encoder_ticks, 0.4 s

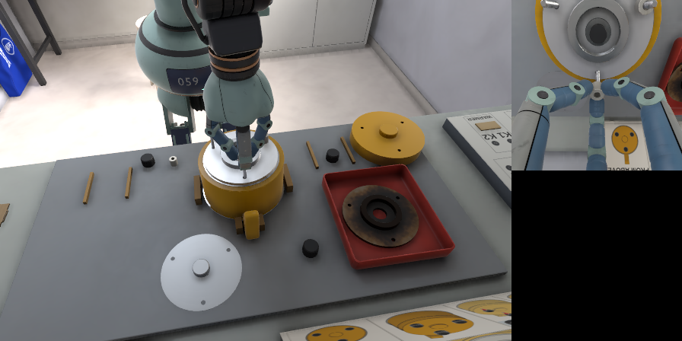R joints -9 30 90 -2 52 -51, 525 81 159, 1 0 -100, 50 87 0, 11, tips 0 -13 146, 12 7 146, -11 7 146. Torso joints 273. Base. Camera 881 52 518, -66 9 -74, 16 99 -2
1949,2385,3074,2029,2637,1473,11,0,-13,146,12,7,146,-11,7,146,273,0,0,2048

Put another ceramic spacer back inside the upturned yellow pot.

1949,2395,3078,2029,2622,1474,0,0,-8,143,5,3,142,-3,2,142,273,0,0,2048
